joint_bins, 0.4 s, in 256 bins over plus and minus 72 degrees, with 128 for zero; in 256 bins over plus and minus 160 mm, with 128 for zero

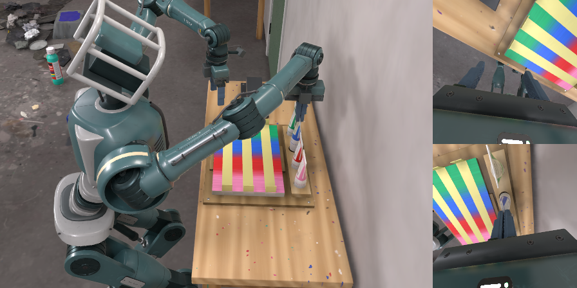R joints 117 -2 -112 41 -56 97 -34, 568 -27 156, 0 -1 -100, 96 -28 1, 1. L joints 144 41 -119 116 -51 84 63, 356 159 151, 1 0 -100, 1 -100 0, 80. Torso joints 258. Base. Camera 47 -1014 957, 19 74 -64, 97 -25 1

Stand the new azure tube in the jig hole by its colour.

126 130 127 133 127 124 130 1 128 128 128 128 128 128 128 186 128 128 128 128
